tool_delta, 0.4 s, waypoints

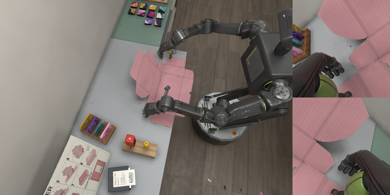R 125 1120 840, 17 98 -5, -95 18 25, 45, tips 15 17 124, 21 77 125, 4 77 125, -13 78 121, -27 80 109. L 33 1114 426, 18 98 -4, 95 -19 -24, 46, tips 15 -17 125, 21 -77 125, 4 -77 125, -12 -78 121, -28 -80 109. Base. Camera 2025, -1 90 43, 100 1 0

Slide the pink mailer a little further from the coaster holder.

R497499500500501500499t500500500i500499500m500499500r500501500 L509485505500498500499t500500500i500500500m500500500r500500500l500500500 B500500500
